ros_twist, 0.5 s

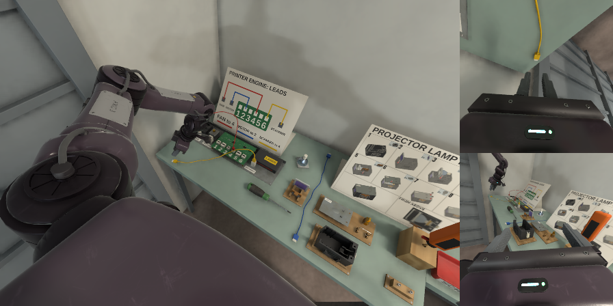R 396 -343 176, 49 87 -7, 84 -45 31, 110. L 367 576 87, -33 43 -84, -80 -60 0, 24. Base. Head 40 52. Camera 113 48 759, 47 39 -79, 64 -77 0

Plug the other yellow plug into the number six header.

right_twist: {linear: {x: 0.000, y: 0.000, z: 0.000}, angular: {x: 0.00, y: 0.00, z: 0.00}}
right_gripper: {position: 0.110}
left_twist: {linear: {x: -0.004, y: 0.005, z: -0.028}, angular: {x: 0.00, y: 0.00, z: -0.05}}
left_gripper: {position: 0.024}
cmd_vel: {linear: {x: 0.000, y: 0.000}, angular: {z: 0.000}}
head: {pan: 0.00, tilt: 0.00}
